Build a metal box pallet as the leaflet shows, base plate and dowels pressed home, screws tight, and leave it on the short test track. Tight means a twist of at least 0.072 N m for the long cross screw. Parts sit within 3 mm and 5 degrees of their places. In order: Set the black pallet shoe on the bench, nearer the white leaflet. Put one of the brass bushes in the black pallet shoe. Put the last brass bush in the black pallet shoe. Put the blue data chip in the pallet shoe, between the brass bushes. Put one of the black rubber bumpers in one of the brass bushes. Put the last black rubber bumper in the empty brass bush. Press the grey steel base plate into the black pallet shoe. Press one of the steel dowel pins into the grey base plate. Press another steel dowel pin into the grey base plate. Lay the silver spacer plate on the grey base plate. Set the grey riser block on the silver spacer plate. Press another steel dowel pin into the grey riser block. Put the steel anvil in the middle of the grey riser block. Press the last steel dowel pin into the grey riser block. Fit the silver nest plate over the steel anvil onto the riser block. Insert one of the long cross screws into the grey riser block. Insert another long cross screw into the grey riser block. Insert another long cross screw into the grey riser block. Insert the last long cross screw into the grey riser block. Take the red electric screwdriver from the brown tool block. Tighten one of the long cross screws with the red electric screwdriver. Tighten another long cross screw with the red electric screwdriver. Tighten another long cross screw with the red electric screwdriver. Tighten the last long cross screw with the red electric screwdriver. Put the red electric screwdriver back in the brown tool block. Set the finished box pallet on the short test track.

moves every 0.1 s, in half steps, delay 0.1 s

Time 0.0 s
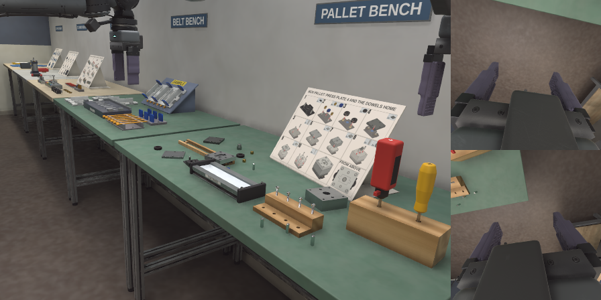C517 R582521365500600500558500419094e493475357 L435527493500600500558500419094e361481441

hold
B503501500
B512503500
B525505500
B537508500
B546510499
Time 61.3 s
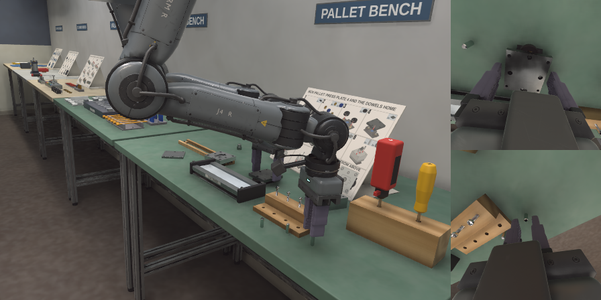C517 R552593417500600500521500402022e466518399 L537596508500600500558500419085e449522505

L494456520500506500460
L487456537500512500460
L479478563500518500500
L475502580500524500460
L475510580500526500460
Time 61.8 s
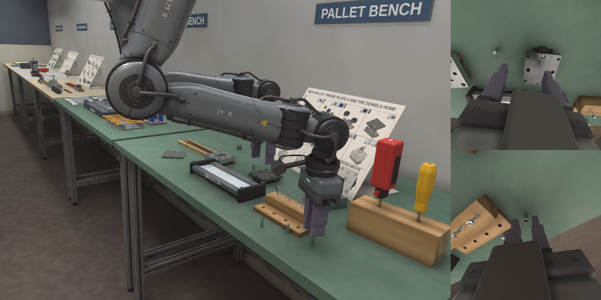C517 R552593417500600500521500402022e466518399 L534587519500600500548500412056e445523507

L479512570500522500473
L486518546500514500500
L494522523502506501500
L497516508502502501500
hold
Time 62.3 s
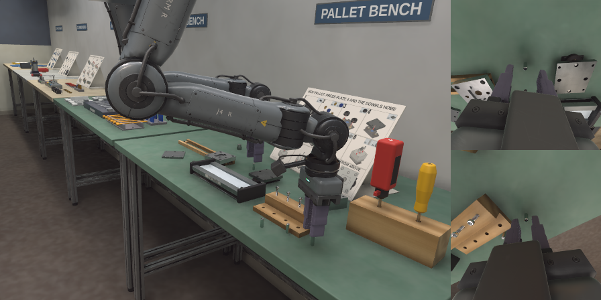C517 R552593417500600500521500402022e466518399 L530592532500600500535500406045e443523510

hold
hold
hold
hold
L500514500
L500526500
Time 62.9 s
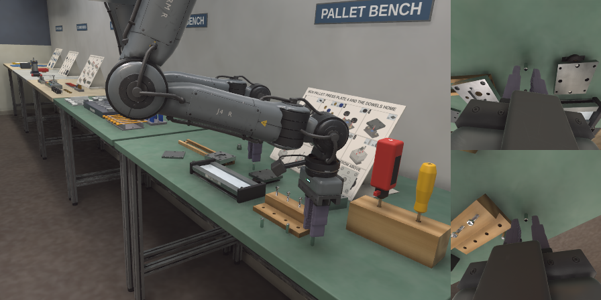C517 R552593417500600500521500402022e466518399 L530592532500600500535500406022e443523511

L500528500
L502524501
L502514501
hold
hold
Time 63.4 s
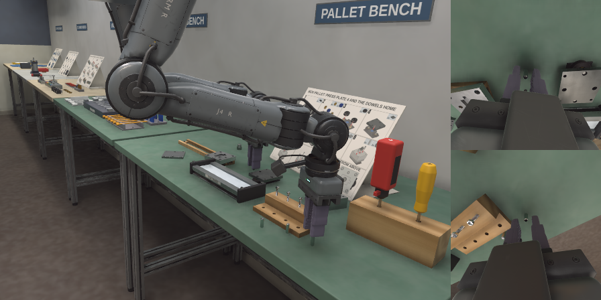C517 R552593417500600500521500402022e466518399 L530598532500600500535500406022e444523511

L498500499500500500478
hold
L500500500
hold
hold
hold
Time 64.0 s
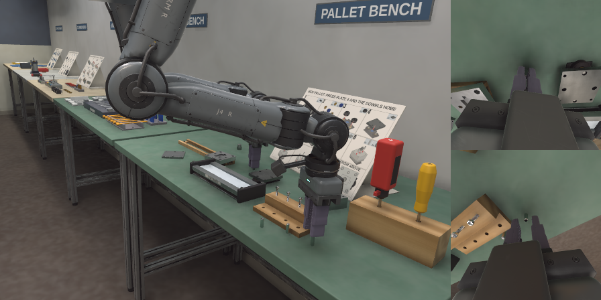C517 R552593417500600500521500402022e466518399 L530598532500600500535500406007e444523511

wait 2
L501480498
L501464491
L506462466
L510468439
L513474427
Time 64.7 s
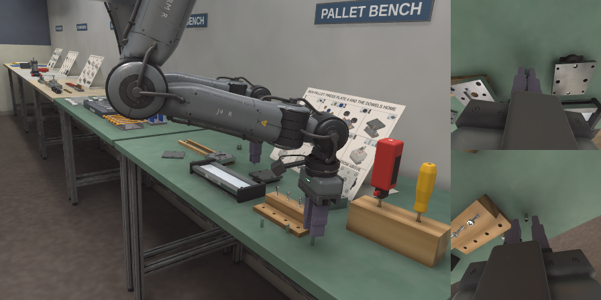C517 R552593417500600500521500402022e466518399 L530593530500600501535500406007e443523510

L513482431
L509498451
L506514473
L502512489
hold
